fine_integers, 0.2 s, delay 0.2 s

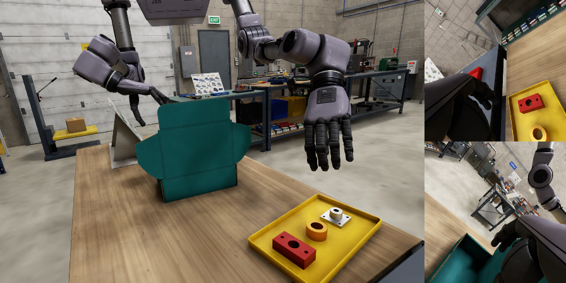R 327 -95 242, 8 30 -95, -25 93 27, 65, tips 15 7 125, 24 87 126, 5 87 126, -14 87 121, -37 88 109. L 652 278 192, 10 14 -99, -79 61 1, 68, tips 15 -5 124, 24 -88 126, 5 -89 125, -14 -88 122, -37 -88 109. Base. Camera 1075 20 378, -95 8 -30, 11 99 -7
32703,-9497,24238,-3538,29720,4373,6469,1537,709,12460,2410,8657,12570,500,8698,12565,-1439,8714,12131,-3661,8776,10947,65221,27810,19214,-13110,26860,1192,6799,1494,-528,12443,2423,-8791,12551,500,-8863,12536,-1444,-8793,12203,-3669,-8814,10937,0,0,0

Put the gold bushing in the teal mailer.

32732,-9479,24246,-3539,29720,4402,6466,1546,718,12462,2438,8625,12599,500,8714,12567,-1403,8736,12131,-3730,8934,10889,66264,27481,19337,-13092,26787,1222,6819,1502,-510,12441,2430,-8809,12550,500,-8845,12534,-1455,-8810,12203,-3659,-8815,10948,0,-2,0
